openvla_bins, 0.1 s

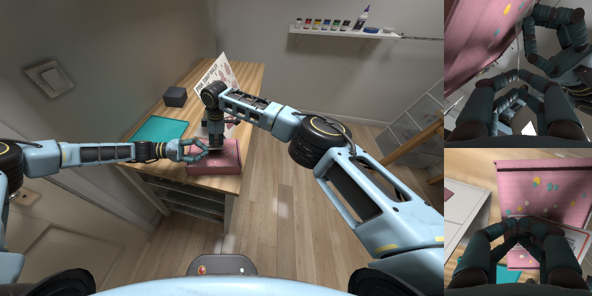R -23 -28 630, 0 62 78, 1 78 -62, 2, tips 18 -9 130, 19 9 130, -19 9 130, -19 -8 130. L -63 9 542, 100 0 6, 1 -99 -14, 0, tips 19 6 130, 19 -5 131, -19 -5 131, -19 5 131. Base. Head 0 50. Camera 549, 0 -64 -77

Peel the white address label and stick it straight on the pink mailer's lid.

128 128 128 128 128 128 13 128 127 128 128 128 128 128 129 128 128 127 128 128 127 128 128 128 128 1 128 128 128 128 128 128 128 128 128 128 128 128 128 128 128 128 128
